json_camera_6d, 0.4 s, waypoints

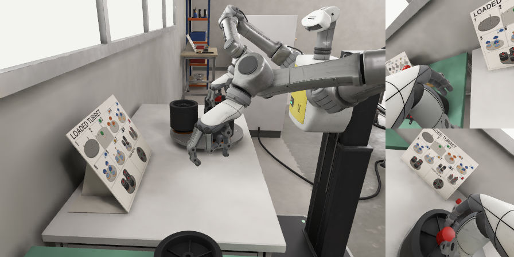R 117 -96 1213, 0 93 38, -99 5 -13, 24, tips 15 29 134, 26 69 135, 5 69 135, -11 46 60. L 46 68 715, 0 93 38, 87 -19 46, 71, tips 12 -8 134, 26 -94 135, 7 -94 136, -11 -44 71. Base. Camera 568, 0 -93 -38
{"right": {"position": [0.117, -0.096, 1.213], "rotation": [0.140, 0.373, -0.917, -0.990, 0.055, -0.129], "gripper": 0.024, "thumb": [0.015, 0.029, 0.134], "index": [0.026, 0.069, 0.135], "middle": [0.005, 0.069, 0.135], "ring": [-0.011, 0.046, 0.060]}, "left": {"position": [0.046, 0.068, 0.715], "rotation": [-0.492, -0.327, 0.807, 0.870, -0.186, 0.456], "gripper": 0.071, "thumb": [0.012, -0.008, 0.134], "index": [0.026, -0.094, 0.135], "middle": [0.007, -0.094, 0.136], "ring": [-0.011, -0.044, 0.071]}, "base": [0.000, 0.000, 0.000]}

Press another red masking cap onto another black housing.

{"right": {"position": [0.116, -0.093, 1.214], "rotation": [0.134, 0.377, -0.916, -0.991, 0.050, -0.124], "gripper": 0.025, "thumb": [0.015, 0.028, 0.134], "index": [0.026, 0.070, 0.135], "middle": [0.005, 0.069, 0.135], "ring": [-0.011, 0.046, 0.060]}, "left": {"position": [0.029, 0.056, 0.762], "rotation": [-0.493, -0.327, 0.807, 0.870, -0.187, 0.456], "gripper": 0.062, "thumb": [0.012, -0.010, 0.134], "index": [0.026, -0.090, 0.135], "middle": [0.007, -0.092, 0.136], "ring": [-0.011, -0.044, 0.072]}, "base": [0.000, -0.001, 0.000]}
